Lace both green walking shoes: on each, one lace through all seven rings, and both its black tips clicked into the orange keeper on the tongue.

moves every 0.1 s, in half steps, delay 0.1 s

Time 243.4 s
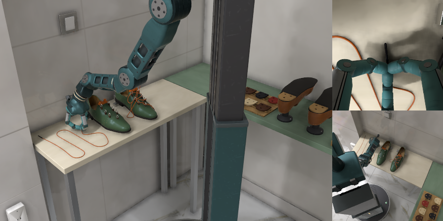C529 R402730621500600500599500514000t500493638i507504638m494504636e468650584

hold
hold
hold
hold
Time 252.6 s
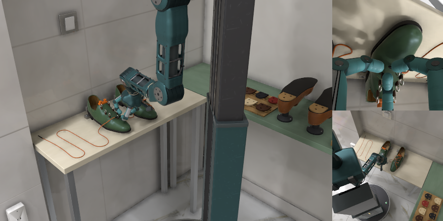C529 R448719629455588513425470440016t500484636i514508636m486508637e501653558

R494504499t500503500i498499500m502499500
Rt500505500i496498500m504498500
Ri496498500m504498500
Rt500504500i496498500m504498500
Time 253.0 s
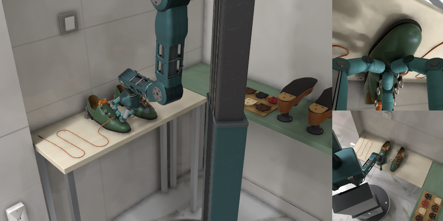C529 R447720628454588513425470440011t500487636i512507636m488507636e500652559

Rt500504500i496498500m504498500
Rt500504500i496498500m504498500
Rt500504500i498499500m505497500
Rt500502498i497498497m504498497
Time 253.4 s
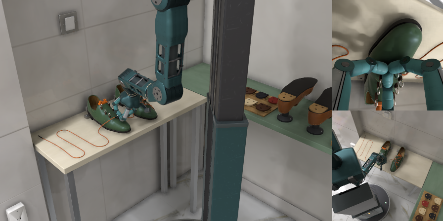C529 R447720628454588513426470440002t500492636i509505637m492505637e500652559

R503500501t500502497i495497495m505497495
R510498505502502496500t500504497i493496495m506497495
R520498509506504491500i494496496
R526498511507506488500t500503499
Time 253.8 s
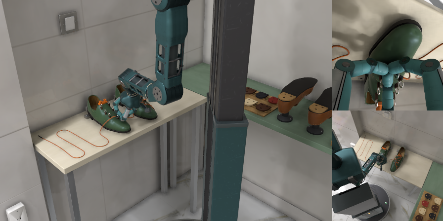C529 R448720628455588513425471440000t500493635i508505637m493504637e500652559

R528500513505506490500
R518500510503504493500
hold
hold
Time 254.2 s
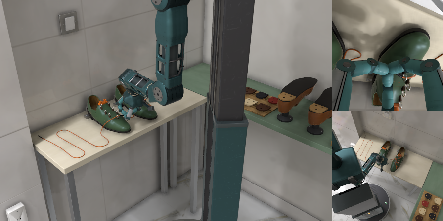C529 R452720631462591518421479442000t500493636i508505637m493504637e501653558

hold
hold
hold
R515502505497504499500
